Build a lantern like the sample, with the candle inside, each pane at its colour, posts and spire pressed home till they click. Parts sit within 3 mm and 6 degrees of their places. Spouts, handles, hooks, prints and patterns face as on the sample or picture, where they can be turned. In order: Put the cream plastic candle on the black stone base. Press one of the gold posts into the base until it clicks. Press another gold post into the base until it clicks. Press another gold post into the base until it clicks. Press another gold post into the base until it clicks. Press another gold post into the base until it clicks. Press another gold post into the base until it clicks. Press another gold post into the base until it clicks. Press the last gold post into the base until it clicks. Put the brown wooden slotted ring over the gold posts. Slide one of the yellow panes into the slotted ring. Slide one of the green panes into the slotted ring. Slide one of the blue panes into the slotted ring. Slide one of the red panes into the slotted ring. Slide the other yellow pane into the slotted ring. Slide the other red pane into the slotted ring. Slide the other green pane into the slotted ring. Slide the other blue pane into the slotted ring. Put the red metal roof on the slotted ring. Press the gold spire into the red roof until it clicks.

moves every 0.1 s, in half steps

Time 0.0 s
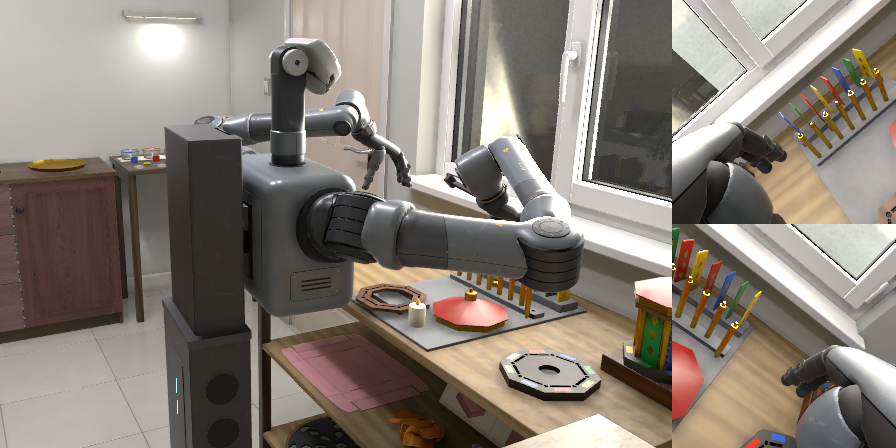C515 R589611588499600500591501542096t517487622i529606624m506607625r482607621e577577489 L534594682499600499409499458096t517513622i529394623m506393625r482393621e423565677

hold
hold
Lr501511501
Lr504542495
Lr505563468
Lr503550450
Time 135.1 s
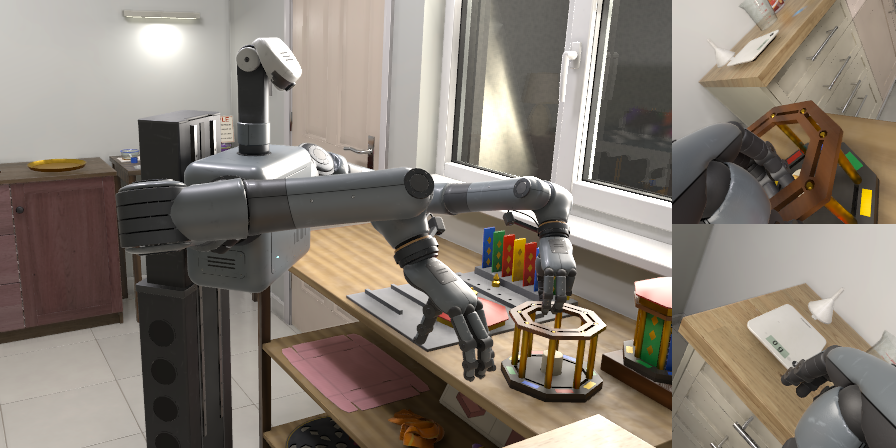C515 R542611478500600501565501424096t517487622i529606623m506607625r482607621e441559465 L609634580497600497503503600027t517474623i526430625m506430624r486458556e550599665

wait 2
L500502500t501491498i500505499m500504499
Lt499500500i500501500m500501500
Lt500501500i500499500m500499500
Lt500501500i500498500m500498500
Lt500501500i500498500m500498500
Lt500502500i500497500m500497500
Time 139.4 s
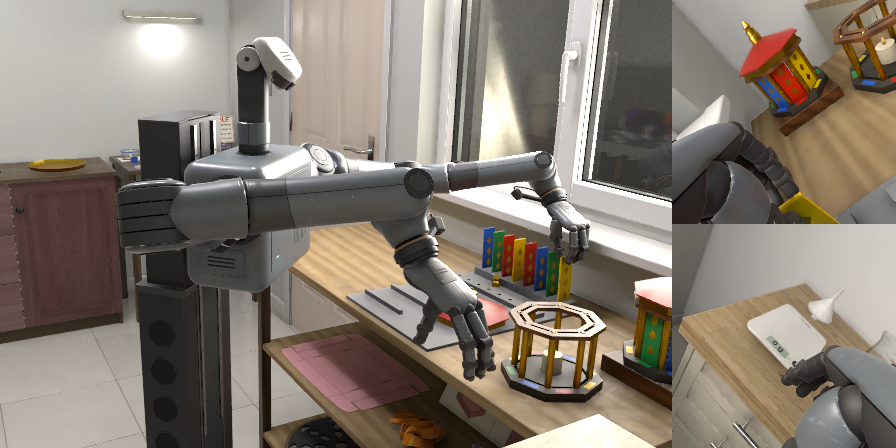C515 R542611478500600501565501424096t517487622i529606623m506607625r482607621e441559465 L644632652504599491453510587010t517466624i525440625m506439625r487460567e545591678

Lt500495500i499506500m500505500
L500500500t500495500i499506500m500505500
Lt500495500i499506500m500505500
Lt500499500i500502499m500505500
Lt501492497i500506497m500503498
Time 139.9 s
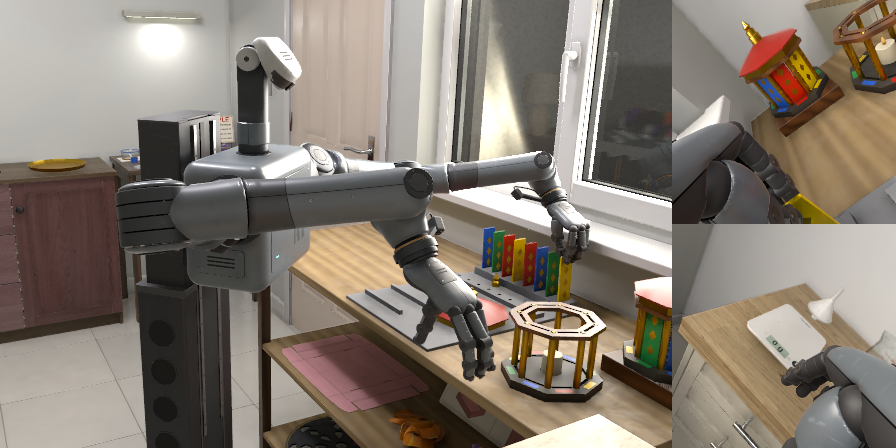C515 R542611478500600501565501424096t517487622i529606623m506607625r482607621e441559465 L644632652504599491453510587001t517463624i524446625m506446625r487460567e546591678

Lt502480492i499511495m500507495r500500497
L500498500t504470486i499516494m500511493
L498482502t504470485i499517493m500513493r500500497
L498466502r500500497
L499458504r500500497
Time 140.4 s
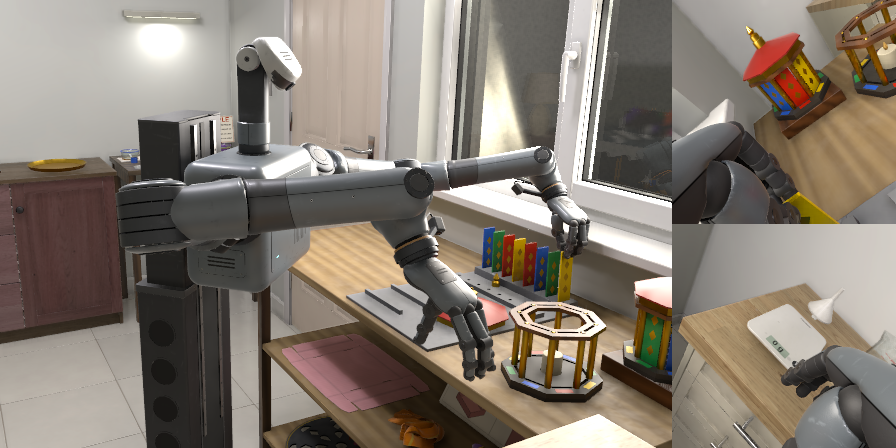C515 R542611478500600501565501424096t517487622i529606623m506607625r482607621e441559465 L644628652504599491453510587000t516460623i524446625m506446624r487460562e545590678

L497462505t505471486r500500497
L498476502r500500497e497484507
hold
Lr500499498
hold
L498498498
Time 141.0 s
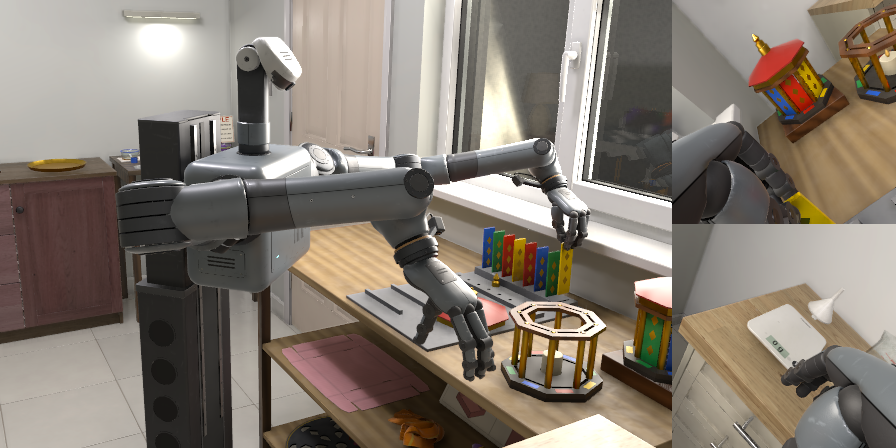C515 R542611478500600501565501424096t517487622i529606623m506607625r482607621e441559465 L644624652504599491453510587000t516460623i524446625m506446624r487459558e545587679

L492490485500498500500i499518492r500499499
L481480468500496500500
L468470446498494500500
L457464427498492500500
L449462414500492500500
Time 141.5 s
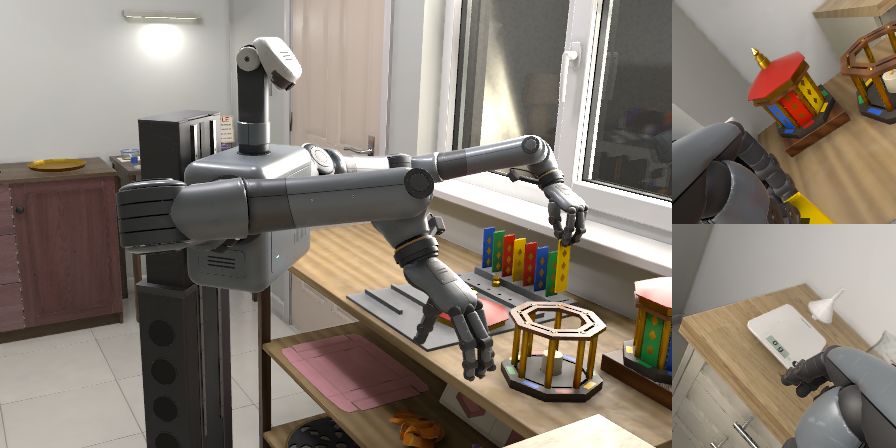C515 R542611478500600501565501424096t517487622i529606623m506607625r482607621e441559465 L638618641505599490449510585000t516460623i524446625m506446624r487458557e540588686

L449462410500492500500
L449462410498492502500
L449462412498492502500e492482511
L449462412498492502500
L449460412498492502500
